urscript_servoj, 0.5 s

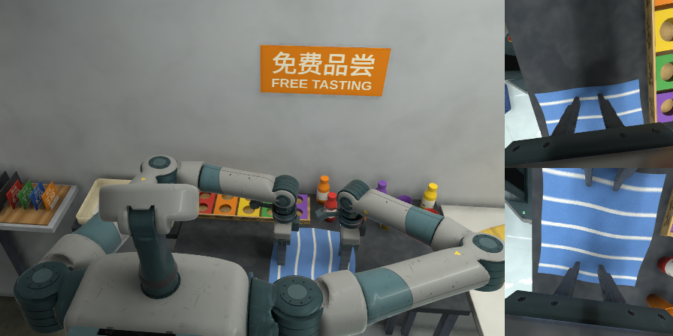R joints 84 71 -93 123 -97 84 -37, 472 -395 13, 0 0 -100, 100 -3 0, 44. L joints 85 -11 -94 86 85 -87 5, 478 -211 13, 0 0 -100, 100 -3 0, 44. Torso joints 619. Base. Camera -409 -211 1076, 77 7 -63, 8 -100 -1
servoj([1.4659, 1.2436, -1.6276, 2.1390, -1.6872, 1.4590, -0.6411]) # right
rq_move(167) # right
servoj([1.4832, -0.1883, -1.6412, 1.4957, 1.4865, -1.5130, 0.0875]) # left
rq_move(168) # left
set_torso([0.619])
set_base([0.000, 0.000, 0.0000])

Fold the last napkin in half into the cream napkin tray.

servoj([1.4620, 1.2427, -1.6300, 2.1377, -1.6905, 1.4548, -0.6409]) # right
rq_move(183) # right
servoj([1.4790, -0.1886, -1.6453, 1.4940, 1.4834, -1.5101, 0.0868]) # left
rq_move(184) # left
set_base([0.000, 0.000, 0.0001])
